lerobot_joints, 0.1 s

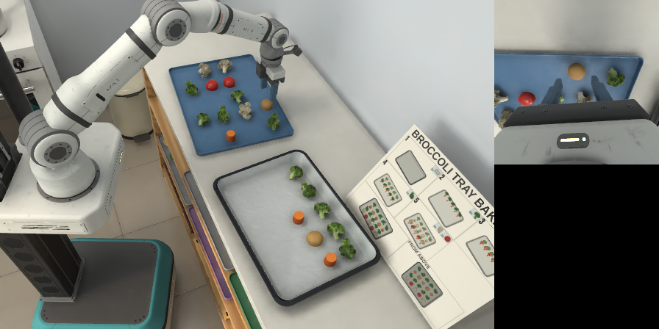R joints -35 53 67 0 59 10, 619 389 73, 0 0 -100, 42 -91 0, 57. Torso joints 534. Base. Camera 514 -705 1030, 3 63 -78, 100 0 4
{"j1.pos": -34.8, "j2.pos": 53.2, "j3.pos": 67.5, "j4.pos": 0.1, "j5.pos": 59.2, "j6.pos": 9.9, "grip.pos": 52, "t1.pos": 533.7, "forward.pos": 0.0, "left.pos": 0.0, "turn_left.pos": 0.0}

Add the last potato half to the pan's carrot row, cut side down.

{"j1.pos": -34.8, "j2.pos": 54.1, "j3.pos": 67.5, "j4.pos": 0.1, "j5.pos": 58.3, "j6.pos": 9.9, "grip.pos": 52, "t1.pos": 533.6, "forward.pos": -0.2, "left.pos": 0.0, "turn_left.pos": 0.0}
